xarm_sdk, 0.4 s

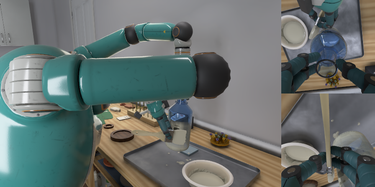R 398 -7 146, 39 -3 -92, 23 97 7, 1, tips 0 -8 146, 12 10 146, -12 10 146. L 469 43 280, 0 -1 -100, -20 98 -1, 26, tips 0 21 145, 12 -21 146, -12 -22 147. Base. Camera 160 -648 447, 21 96 -21, 98 -22 -3
right.set_servo_cartesian([397.6, -7.1, 146.5, 175.7, 22.9, 165.2])
right.set_gripper_position(9)
right.move_thumb(0.0, -8.0, 145.5)
right.move_index(11.5, 10.4, 146.0)
right.move_middle(-11.5, 10.3, 146.1)
left.set_servo_cartesian([469.5, 42.8, 279.8, -179.7, -0.2, -168.6])
left.set_gripper_position(174)
left.move_thumb(0.0, 21.4, 145.5)
left.move_index(11.5, -21.2, 145.9)
left.move_middle(-11.5, -21.8, 146.6)
base.move(0.0, 0.0, 0.0)

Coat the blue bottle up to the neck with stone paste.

right.set_servo_cartesian([414.9, -80.5, 172.1, 173.2, -5.5, 166.8])
right.set_gripper_position(0)
right.move_thumb(0.0, 20.9, 128.4)
right.move_index(11.5, -15.3, 131.2)
right.move_middle(-11.5, -11.0, 136.0)
left.set_servo_cartesian([469.5, 43.0, 280.6, -179.6, -0.3, -213.1])
left.set_gripper_position(75)
left.move_thumb(0.0, -9.0, 130.9)
left.move_index(11.5, 2.7, 135.4)
left.move_middle(-11.5, 2.6, 136.6)
base.move(-0.1, 0.2, 0.0)
